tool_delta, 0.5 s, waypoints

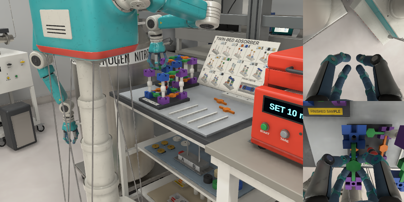R 21 331 1416, 3 100 5, -16 5 -99, 24, tips 0 -18 121, 18 0 121, 0 19 121, -19 0 122. L -489 769 1508, 0 100 0, 76 0 -64, 20, tips 0 17 123, 17 0 123, 0 -17 123, -17 0 123. Base. Camera 1361, -1 34 94, 100 4 0

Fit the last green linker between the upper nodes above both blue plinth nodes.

R500501499504504500485t500522486i468499477m500467476r534500476 L500500500500500500499t500500500i500500500m500500500r500500500 B499500500
